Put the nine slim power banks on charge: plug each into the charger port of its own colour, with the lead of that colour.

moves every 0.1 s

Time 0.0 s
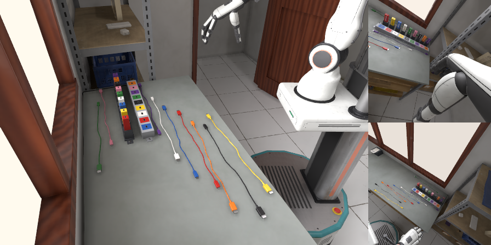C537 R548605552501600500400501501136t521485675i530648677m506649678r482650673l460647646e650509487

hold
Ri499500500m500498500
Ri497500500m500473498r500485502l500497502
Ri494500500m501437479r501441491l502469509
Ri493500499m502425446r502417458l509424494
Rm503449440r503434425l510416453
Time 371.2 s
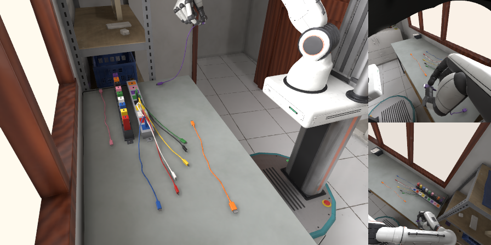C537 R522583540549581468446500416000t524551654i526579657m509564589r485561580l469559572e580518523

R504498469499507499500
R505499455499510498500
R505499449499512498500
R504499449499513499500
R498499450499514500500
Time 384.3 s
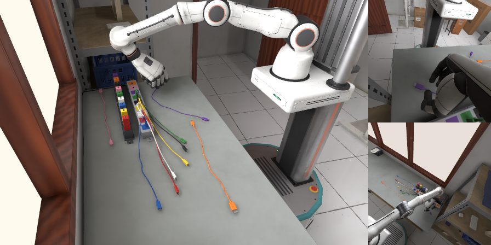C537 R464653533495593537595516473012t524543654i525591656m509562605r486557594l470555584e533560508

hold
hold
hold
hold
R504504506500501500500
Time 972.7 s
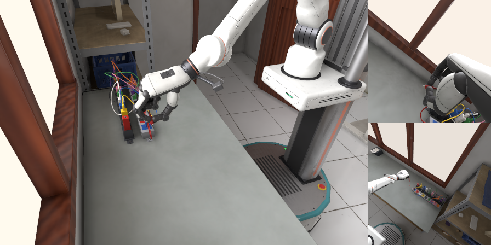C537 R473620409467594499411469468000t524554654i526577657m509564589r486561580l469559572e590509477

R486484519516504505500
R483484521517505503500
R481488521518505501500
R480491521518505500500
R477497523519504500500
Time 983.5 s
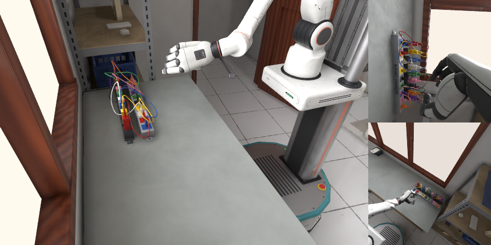C537 R488614487435553555429485431027t523533655i523600657m509562605r486557594l470555584e607496499

done
